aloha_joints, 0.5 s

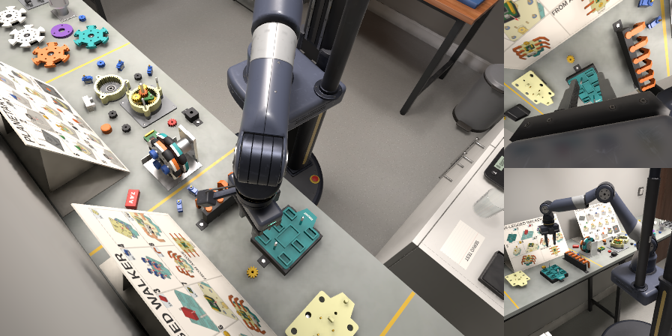R joints -48 46 55 0 79 53, 438 422 1038, 0 -1 -100, -8 -100 1, 37. Torso joints 528. Base. Camera 627 627 1669, -35 -41 -84, -81 58 6
[-0.842, 0.808, 0.956, -0.007, 1.382, 0.924, 0.34, 0.528, 0.000, 0.000, 0.000]

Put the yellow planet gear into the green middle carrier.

[-0.873, 1.057, 0.749, -0.006, 1.334, 0.953, 0.34, 0.528, 0.000, 0.000, 0.000]
